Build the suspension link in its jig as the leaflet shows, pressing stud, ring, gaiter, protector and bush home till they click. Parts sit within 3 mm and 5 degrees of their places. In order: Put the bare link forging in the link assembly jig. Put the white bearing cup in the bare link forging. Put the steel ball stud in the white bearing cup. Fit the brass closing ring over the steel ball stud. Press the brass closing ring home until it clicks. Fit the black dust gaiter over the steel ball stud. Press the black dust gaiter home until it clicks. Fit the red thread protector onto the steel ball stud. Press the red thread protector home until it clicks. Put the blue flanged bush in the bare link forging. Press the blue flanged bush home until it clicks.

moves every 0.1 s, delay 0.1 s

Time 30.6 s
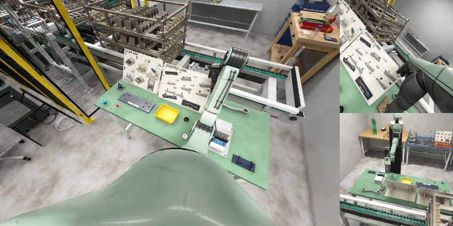C555 R561622388500600500515500599115t519487648i527625649m505626650r484626645e535631310

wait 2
Ri501500500m501500500r500488501
Ri502500500m502500500r500451492
Ri503500500m502500500r502430465
Rm502500500r503441438
Rr503473446
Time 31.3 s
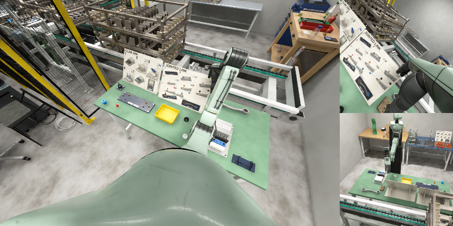C555 R561622388500600500515500599115t519487648i529625649m507626650r483575635e535631310

Rr501495471
Rr500500491
hold
Rr500500499 B503500495
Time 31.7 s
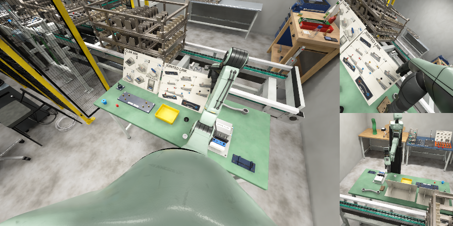C555 R561622388500600500515500599115t519487647i530625649m508626650r486548581e535631310

B511500483
B521499469
R503502503 B529499457
B532499453
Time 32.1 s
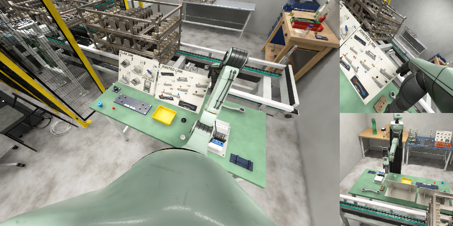C555 R562621389500600500515500599115t519487647i530625649m508626650r487548580e536631311

B531499454
R500499498 B526499461
B518499473
R498498497 B508500489
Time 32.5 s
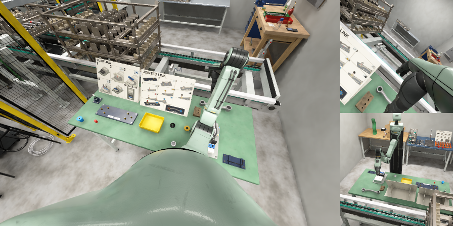C556 R562622388500600500515500599115t519487647i530625649m508626650r487548580e535631309

R497499499
R497499499
hold
hold
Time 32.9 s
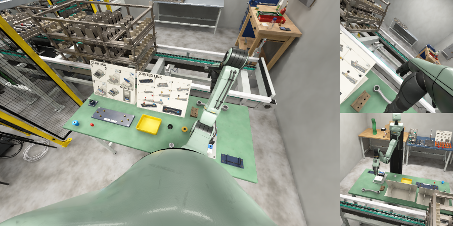C555 R561622388500600500515500599115t519487647i530625649m508626650r487548580e536631310

hold
R503506502t500503501i500494501m500497500
R506513503500501499500t500507501i500491501m500493500
R510521505500501497500t500510501i500489500m500490500
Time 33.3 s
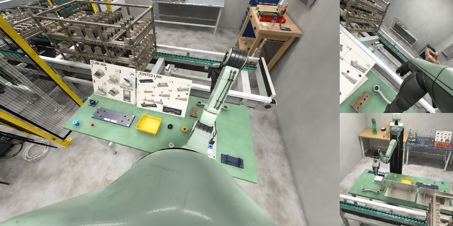C555 R562623389500600500515500599115t519488648i530623650m508625650r487548580e535631309

R514528508500501496500t500510500i500490500m500489500
R518536510499502495500t500510500i500490500m500489500
R519541511499502494500t500510500i500490500m500490500
R520542512500502493500t500511500i500489500m500490500
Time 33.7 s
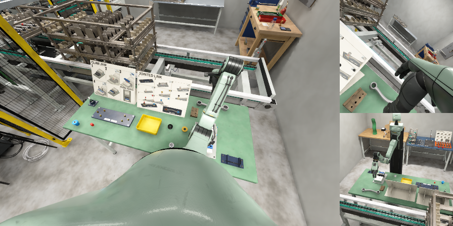C555 R568636392505600498517501598091t520500649i530609650m508612650r487548580e534635306

R520543511499502492500t500511500i500489500m500489500
R520544511499502491500t500511500i500489500m500489500
R520543512500502492500t500510500i500489500m500489500
R519541512500502493500t500510500i500489500m500489500
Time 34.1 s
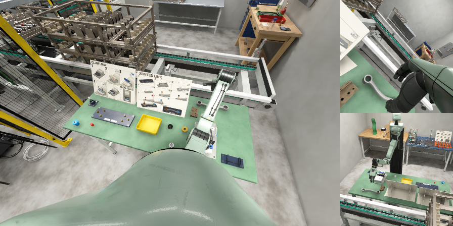C555 R578655397516599496520501598063t520514649i530595650m508598650r487548580e532639303

R518538511500502493500t500509500i500495500m500489500
R515533508500501494500t500509500i500495500m500494500
R511527506500501496500t500508500i500496500m500495500
R508519505t500503500m500496500
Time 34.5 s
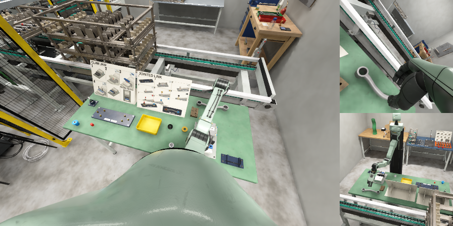C555 R586672401524597493523501597040t520526649i530585650m508585650r487548580e531640302

R505512503501500498500t500499500m500499500
R503506501t500506499i500496499m500497499r500500499
Rt500501500i501500500m500499500r500501500
Rt500503500i500499500m500498500
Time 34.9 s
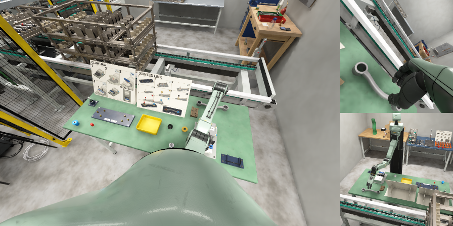C555 R589678403527596493523500597033t520529649i530581650m508582650r487548579e531640302

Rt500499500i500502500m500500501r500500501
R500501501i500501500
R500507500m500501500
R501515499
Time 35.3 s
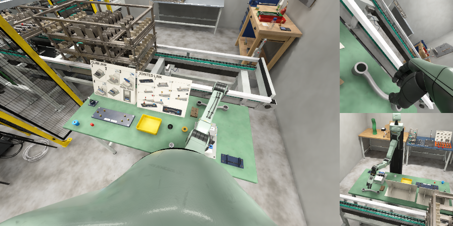C555 R589679403527596494523500597030t520531648i531581650m508581650r487548580e531640302

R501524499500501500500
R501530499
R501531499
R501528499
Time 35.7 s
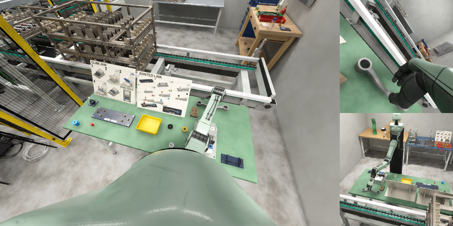C555 R589688403527596493524500597031t520531648i531581650m508582650r487548580e530641301

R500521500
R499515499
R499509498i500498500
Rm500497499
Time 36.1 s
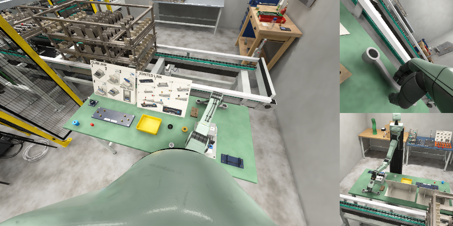C555 R590698403527596494524500597033t520531648i531583650m508583650r487548580e530642300

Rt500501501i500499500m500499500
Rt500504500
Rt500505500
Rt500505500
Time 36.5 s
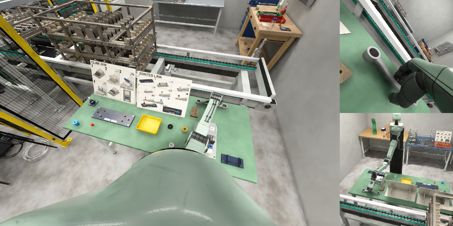C555 R590698403527596494524499597032t520532649i531583650m508584650r487548580e530642300

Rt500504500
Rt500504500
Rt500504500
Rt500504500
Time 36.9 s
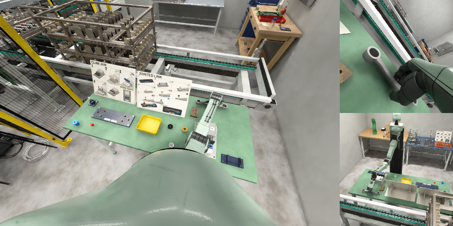C555 R590698403527596494524499597026t520538649i531583650m508583650r487548580e530642300

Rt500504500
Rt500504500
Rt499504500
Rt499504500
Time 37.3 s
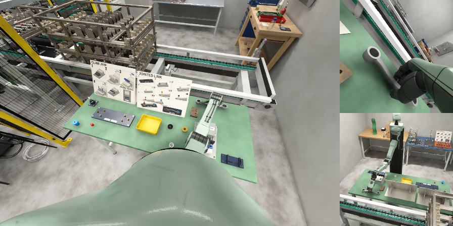C555 R590698403527596494524499597021t520543649i531583650m508583650r487548580e530642300

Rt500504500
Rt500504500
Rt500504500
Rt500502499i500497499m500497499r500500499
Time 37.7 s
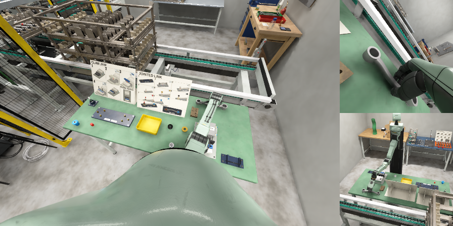C555 R590698403527596494524499597016t519547649i531583650m508583650r487548580e530642300

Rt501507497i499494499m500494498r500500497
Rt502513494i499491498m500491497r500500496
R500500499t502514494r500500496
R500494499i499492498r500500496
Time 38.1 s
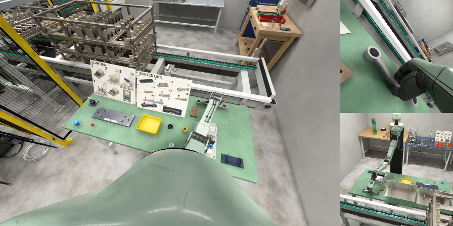C555 R589698402527596494524499597012t520549648i531581650m508581650r487548577e530642300

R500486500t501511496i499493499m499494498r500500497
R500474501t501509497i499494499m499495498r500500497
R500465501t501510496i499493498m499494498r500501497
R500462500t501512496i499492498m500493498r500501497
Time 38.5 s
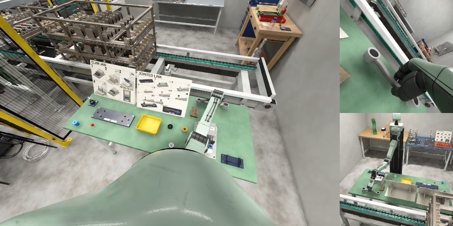C555 R589691402527596494524500597012t520549648i530581650m508581650r487549573e530642300

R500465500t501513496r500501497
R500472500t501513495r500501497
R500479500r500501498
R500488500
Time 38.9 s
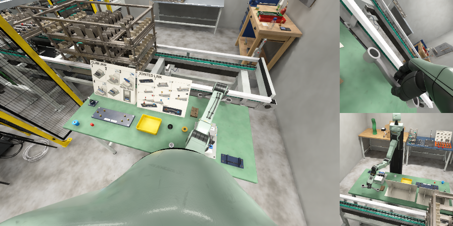C555 R589678402527596494524500597012t520550648i530581650m508581650r486550569e531640301

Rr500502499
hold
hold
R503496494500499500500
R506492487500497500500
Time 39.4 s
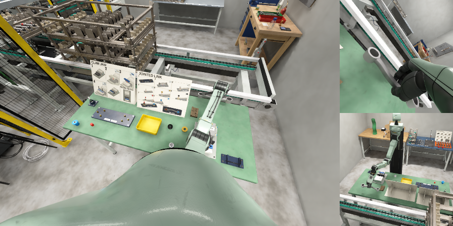C555 R590676402527596493524500597012t520550648i530581650m508581650r486552567e531640302

R511487479500494500500
R515484472500491500500
R518482465500487501500
R520481461500484501500
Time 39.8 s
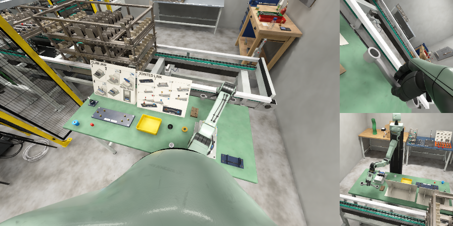C555 R594671394528596496515500599012t520550648i530581650m508581650r486552567e534642297

R521484461500483500500
R520486462500483500500
R519488464499482501500
R519489465499482501500
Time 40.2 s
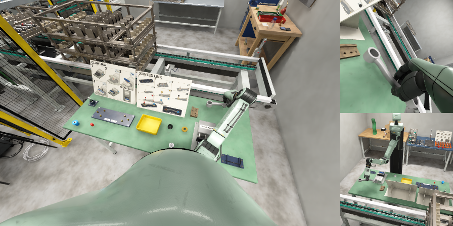C555 R603664377528596504490499599012t520550648i530581650m508581650r486552567e541644288

R519491466500483501500
R518492466500483501500t500512496i500492498m499493497
R518494466499482500500
R518496466499482500500
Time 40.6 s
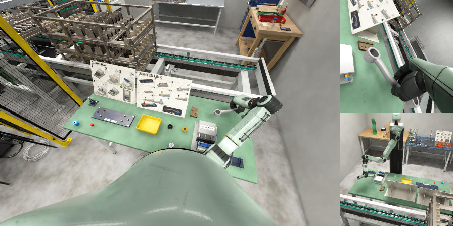C555 R611660362526596511463499593012t520550648i530581650m508581650r486552567e550642282

R519501465499482501500
R520506464499483501500
R519515466500485501500
R516524470500489501500
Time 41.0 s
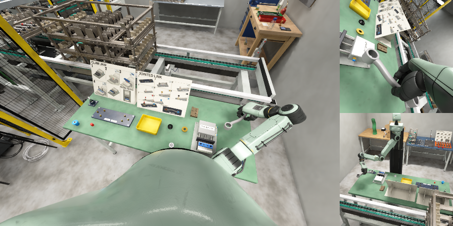C555 R619661347522596517439500579012t519549648i531580650m508581650r486552567e560638277

R511531479499493500500
R506536488499496500500
R502535494499498500500
R501529497500499500500
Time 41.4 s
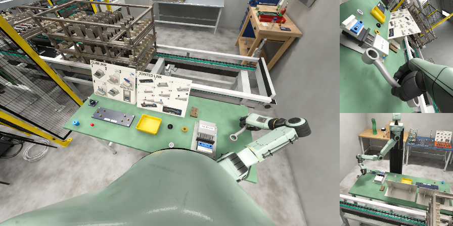C555 R624672338520596520430500571012t519549648i531580650m508581650r486552567e562637272

R500521498
R499514499
R499506500
R499501500
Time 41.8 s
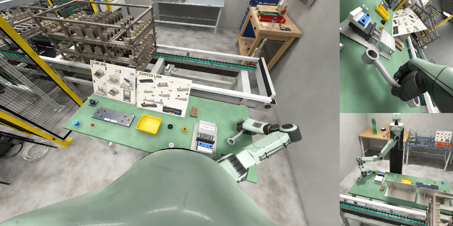C555 R624685337519596520429500570012t519549648i531580650m508581650r486552567e561639271

hold
hold
R502504500500499502500
R503510502500498505500
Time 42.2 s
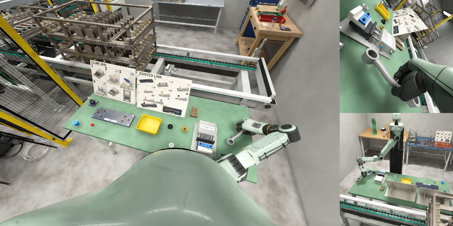C555 R624686337519596520429499570012t519549648i531580650m508581650r486552567e561639271

R504513503500498507500
R505515502500498507500
R503516501500498504500
R501515500
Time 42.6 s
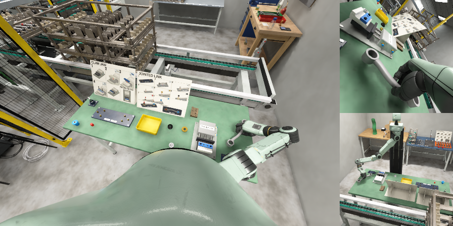C555 R626693338509598520427493568012t519549648i531580650m508581650r486552567e568631273

R499512500500500500500
R499509500t501510496i499494498m500495498
R500505500t501504499i500498500m500498500
Rt500499500i500501500m500501500
